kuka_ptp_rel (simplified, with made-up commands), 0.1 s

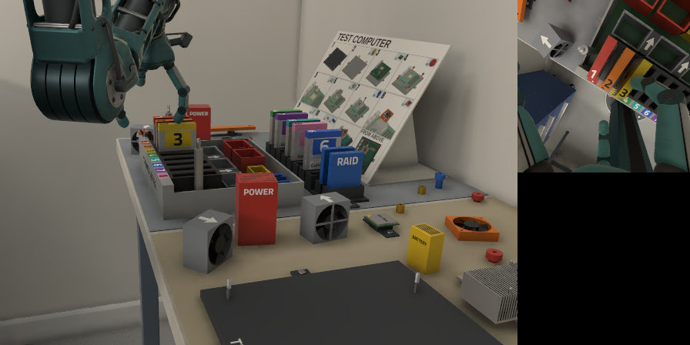R joints -68 0 122 21 -76 154, 176 363 128, 1 18 -98, 13 -98 -18, 135, tips 0 -116 131, 47 27 154, -50 29 153. Torso joints 741. Base. Camera 161 -608 331, 22 92 -32, 98 -22 3

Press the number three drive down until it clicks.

PTP_REL {A1 1.31, A2 1.05, A3 -0.07, A4 0.57, A5 -0.77, A6 -1.10}
GRIP(133.3)
SET_index({index_x 3.9, index_y 2.0, index_z -0.1})
